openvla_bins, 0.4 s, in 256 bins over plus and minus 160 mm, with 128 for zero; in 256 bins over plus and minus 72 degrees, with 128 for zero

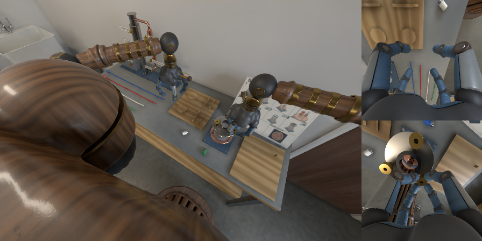R 277 46 676, 0 57 82, 59 66 -47, 26, tips 0 -23 179, 23 0 179, 0 23 179, -22 0 179. L -49 -170 798, 0 57 82, 21 80 -56, 84, tips 0 52 179, 52 0 179, 0 -52 179, -52 0 179. Camera 1608, 0 -57 -82

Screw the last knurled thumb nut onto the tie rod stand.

128 129 128 128 163 178 9 128 141 121 109 128 116 128 110 117 146 128 117 128 128 128 128 128 128 110 128 128 128 128 128 128 128 128 128 128 128 128
